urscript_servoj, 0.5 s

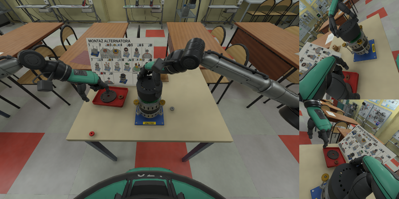R joints 66 44 -64 120 62 -62 37, 438 7 1045, -5 23 -97, 78 62 11, 96, tips 15 -16 121, 21 106 124, 4 105 126, -13 102 122, -28 98 106. L joints 65 80 -66 119 101 -56 -28, 414 227 1008, 0 0 -100, -49 87 0, 49, tips 15 -2 124, 15 -89 123, 7 -44 74, -10 -40 66, -21 -39 59. Torso joints 316. Base. Head 0 48. Camera 104 0 1366, 63 0 -78, 0 -100 0
servoj([1.1546, 0.7625, -1.1224, 2.0888, 1.0801, -1.0792, 0.6428]) # right
rq_move(0) # right
set_thumb([0.015, -0.016, 0.121]) # right
set_index([0.021, 0.106, 0.124]) # right
set_middle([0.004, 0.105, 0.126]) # right
set_ring([-0.013, 0.102, 0.122]) # right
set_little([-0.028, 0.098, 0.106]) # right
servoj([1.1411, 1.3991, -1.1559, 2.0780, 1.7591, -0.9689, -0.4935]) # left
rq_move(125) # left
set_thumb([0.015, -0.002, 0.124]) # left
set_index([0.015, -0.089, 0.123]) # left
set_middle([0.007, -0.044, 0.074]) # left
set_ring([-0.010, -0.040, 0.066]) # left
set_little([-0.021, -0.039, 0.059]) # left
set_torso([0.316])
set_base([0.000, 0.000, 0.0000])
set_head([-0.0016, 0.8367])

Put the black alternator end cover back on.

servoj([1.1336, 0.7658, -1.1326, 2.0901, 1.0533, -1.0597, 0.6460]) # right
rq_move(12) # right
set_thumb([0.013, -0.001, 0.124]) # right
set_index([0.020, 0.101, 0.126]) # right
set_middle([0.005, 0.092, 0.127]) # right
set_ring([-0.011, 0.094, 0.123]) # right
set_little([-0.028, 0.100, 0.104]) # right
servoj([0.9312, 1.5859, -1.2646, 2.0989, 1.9776, -0.8414, -1.0921]) # left
rq_move(188) # left
set_thumb([0.016, -0.018, 0.106]) # left
set_index([0.016, -0.075, 0.108]) # left
set_little([-0.021, -0.040, 0.059]) # left
